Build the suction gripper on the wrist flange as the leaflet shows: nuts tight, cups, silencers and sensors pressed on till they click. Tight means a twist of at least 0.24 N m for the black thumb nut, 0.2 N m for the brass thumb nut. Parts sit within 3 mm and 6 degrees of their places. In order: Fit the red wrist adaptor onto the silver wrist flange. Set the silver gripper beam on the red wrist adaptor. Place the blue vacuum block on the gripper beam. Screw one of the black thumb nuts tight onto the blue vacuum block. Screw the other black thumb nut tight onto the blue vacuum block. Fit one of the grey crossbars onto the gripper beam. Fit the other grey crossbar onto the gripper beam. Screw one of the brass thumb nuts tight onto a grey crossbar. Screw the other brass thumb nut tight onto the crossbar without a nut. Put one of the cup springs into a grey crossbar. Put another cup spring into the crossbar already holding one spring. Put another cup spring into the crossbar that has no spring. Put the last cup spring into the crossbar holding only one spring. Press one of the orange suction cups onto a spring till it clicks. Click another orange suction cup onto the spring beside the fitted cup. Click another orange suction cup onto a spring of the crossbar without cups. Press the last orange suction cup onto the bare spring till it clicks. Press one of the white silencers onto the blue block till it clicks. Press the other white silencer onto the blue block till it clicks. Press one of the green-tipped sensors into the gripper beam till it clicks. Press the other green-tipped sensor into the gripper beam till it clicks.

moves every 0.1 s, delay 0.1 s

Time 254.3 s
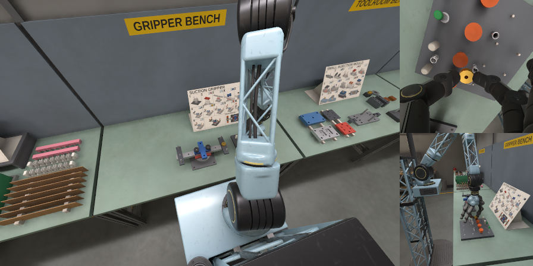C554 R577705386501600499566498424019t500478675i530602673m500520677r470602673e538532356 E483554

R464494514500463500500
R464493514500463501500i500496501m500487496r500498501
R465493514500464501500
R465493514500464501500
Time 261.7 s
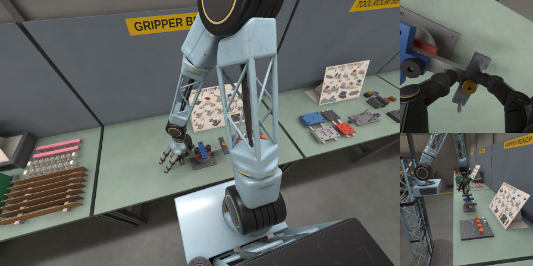C554 R476694350500600500420500441028t500474676i530621660m500525678r470622659e517517333 E483554

R480501521t500499500r500502498
R484500527m500496499
R481500509m500494499
R473499485m500494499r500505496
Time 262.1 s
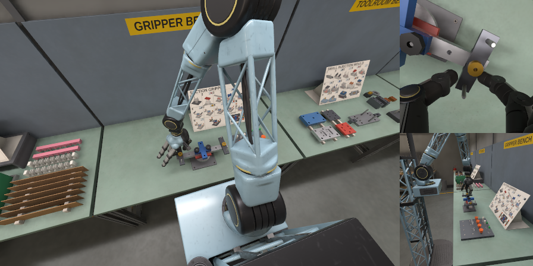C554 R470694358500600500420500441031t500473676i530623658m500527678r470620661e518520338 E483554

R485500476i500501499m500498500r500505496
R510500481m500501500
R521500477m500501500
R515500471t500505499r500501499
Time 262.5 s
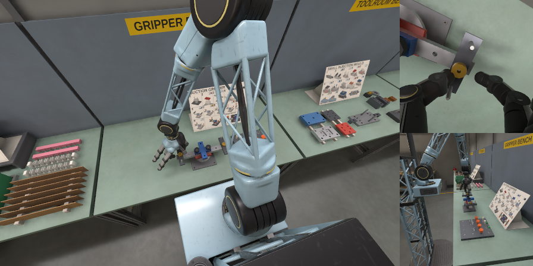C555 R468694351500600500420500440033t500468677i530624657m500524678r470624658e513520335 E483554

R518500491t500506499
R527500515t500507498
R516500523t500503499
R491500519t500501500
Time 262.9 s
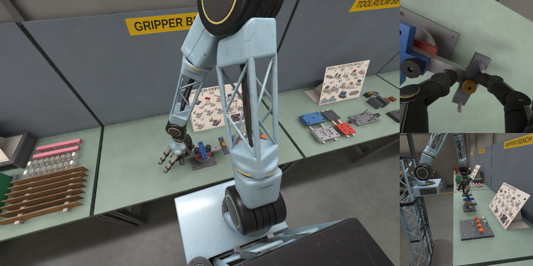C554 R476694350500600500420500441028t500474676i530624657m500525678r470624657e517517333 E483554

R480500521t500499501
R484500527t500499500m500496499
R481500509t500499500m500494499
R472500485m500493499
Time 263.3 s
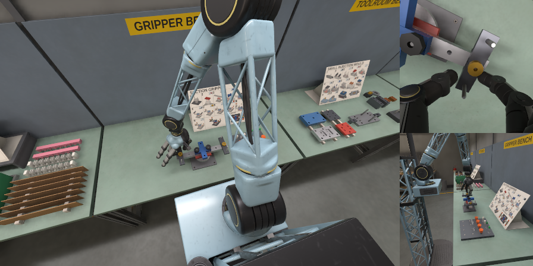C554 R470694358500600500420500441031t500473676i530624657m500528678r470624657e518520338 E483554

R485500476m500498500
R510500481
R521500477m500501500
R516500471t500505499
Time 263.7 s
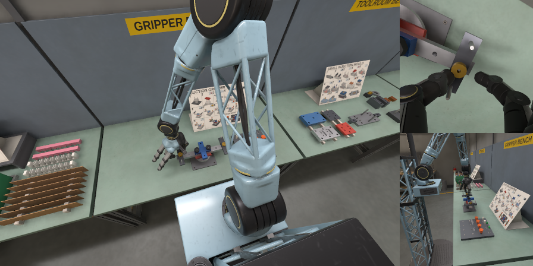C555 R467694351500600500420500440032t500468677i530624657m500524678r470624657e513520335 E483554

R518500491t500506499
R527500515t500507499
R515500523t500503499
R491500519t500500499
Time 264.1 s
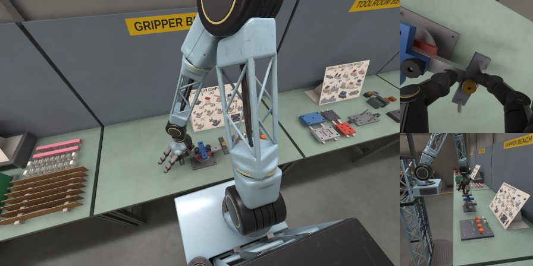C554 R476694350500600500420500441028t500474676i530624657m500525678r470624657e516517333 E483554

R480500521t500499500
R484500527
R481500509m500494499
R472500485m500494498
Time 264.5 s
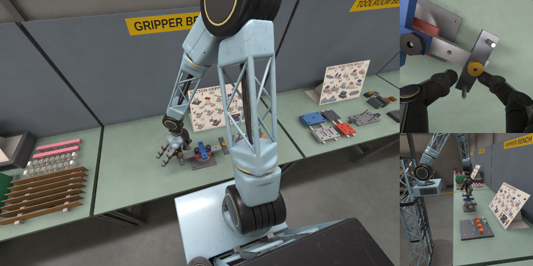C554 R470694358500600500420500441031t500473676i530624657m500527679r470624657e518520338 E483554

R485500476m500498499
R510499481
R521500477m500501501
R516500471t500505499
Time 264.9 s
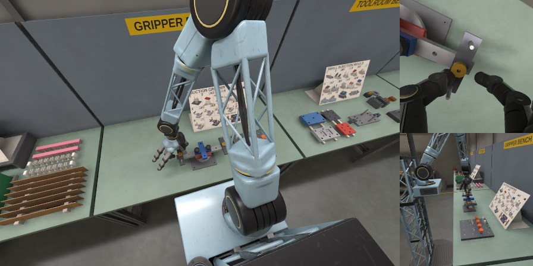C555 R467694351500600500420500440032t500468677i530624657m500524677r470624657e513520335 E483554

R518500490t500506499
R527500515t500507498
R516500524t500503499
R491500519t500501500
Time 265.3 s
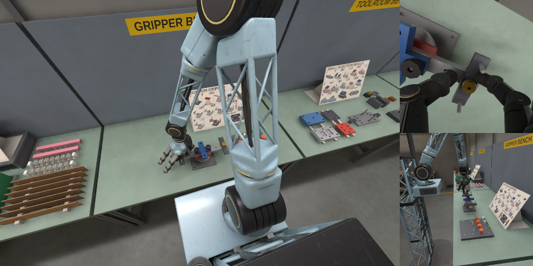C554 R476694350500600500420500441028t500474676i530624657m500525678r470624657e516517333 E483554

R480500521t500499500
R484500527
R481500509m500494498
R472500485m500493498e481503498
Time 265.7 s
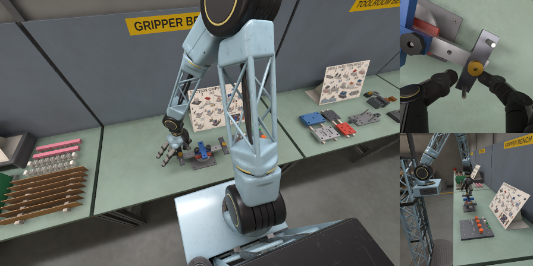C554 R470694358500600500420500441031t500473676i530624657m500528679r470624657e518520338 E483554

R485500476m500498499
R510500481m500501500
R521500477
R516500471
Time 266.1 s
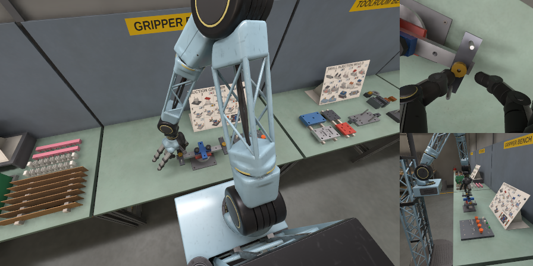C555 R467694351500600500420500440032t500469676i530624657m500524678r470625657e514520335 E483554

R518500491t500506499
R527501515t500506499
R515501523t500503500
R491500519t500501500
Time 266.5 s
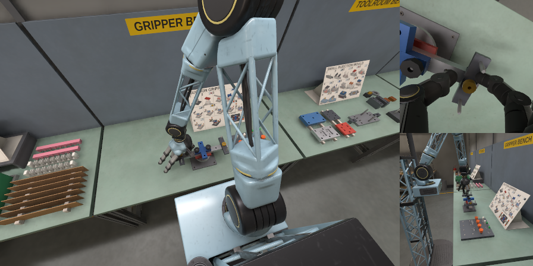C554 R476694350500600500420500440028t500473676i530624657m500525678r470625657e517517333 E483554

R480500521t500499500
R484500527m500495499
R481500509m500494499
R473499485m500494499
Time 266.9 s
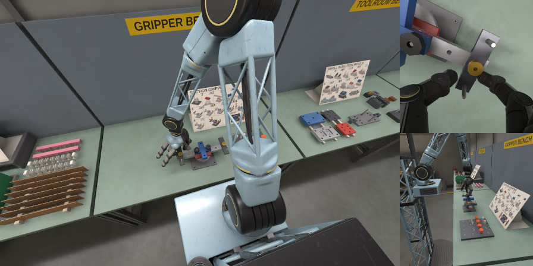C554 R470694358500600500420500440031t500473676i530624657m500527678r470625657e518521338 E483554

R488499478m500499500
R516500487
R524500494
R512500496t500503500
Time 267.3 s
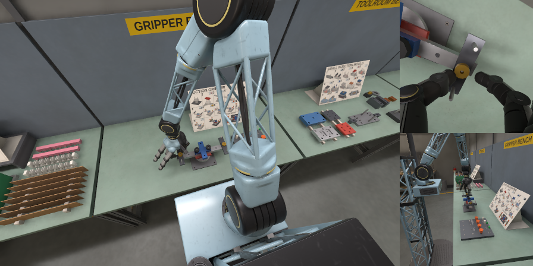C554 R469694352500600500420500440030t500471676i530624657m500524678r470625657e515520336 E483554

Rt500501500
hold
hold
hold
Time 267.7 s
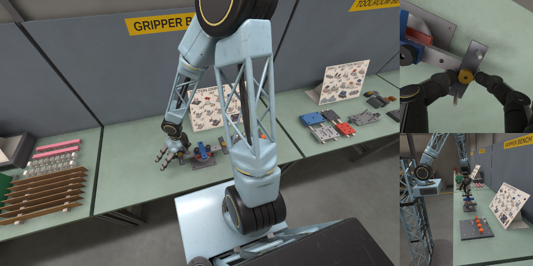C554 R470694352500600500420500440028t500473676i530624657m500524678r470625657e516519336 E483554

hold
R501500501
hold
hold
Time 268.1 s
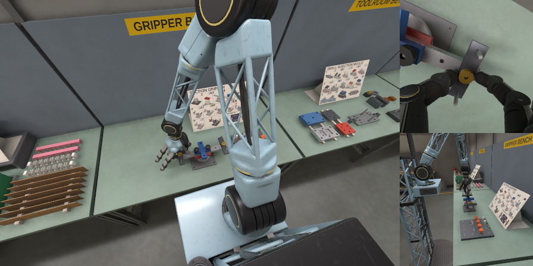C554 R470694352500600500420500440028t500473676i530624657m500524678r470625657e516519336 E483554

hold
R497499497
R494499493500501500500
R496500483
R502500478
